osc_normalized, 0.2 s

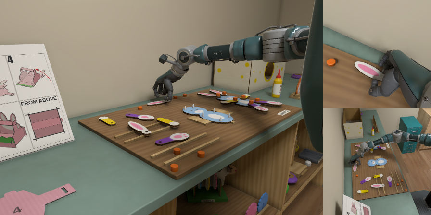R 755 -295 27, 2 17 -99, 99 -15 -1, 25, tips 17 19 106, 17 75 107, 6 44 74, -10 40 66, -21 39 60. Base. Camera 19 417 312, 69 -66 -30, -69 -72 1

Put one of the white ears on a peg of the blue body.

[0.000, -0.004, -0.005, -0.002, -0.009, -0.007, 0.49, 0.000, 0.000, 0.000, 0.000, 0.000, 0.000, 0.000, 0.000, 0.000, 0.000, 0.000, 0.000, 0.000, 0.000, 0.000, 0.000, 0.000, 0.000]
